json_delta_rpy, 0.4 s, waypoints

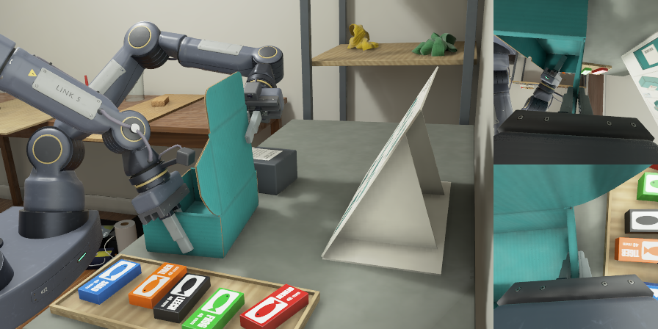R 492 -68 823, 41 -1 -91, -4 -100 -1, 9. L 560 118 971, -7 -86 -50, 100 -8 0, 9. Base. Camera 820 -833 1237, -25 92 -31, 97 24 -6

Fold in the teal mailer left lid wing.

{"right": {"position": {"x": 0.7, "y": 0.4, "z": -1.7}, "rotation": {"roll": -0.3, "pitch": -0.3, "yaw": 0.3}, "grip": 0.22}, "left": {"position": {"x": 1.4, "y": 0.9, "z": -2.7}, "rotation": {"roll": 0.1, "pitch": -2.1, "yaw": 0.0}, "grip": 0.00}}
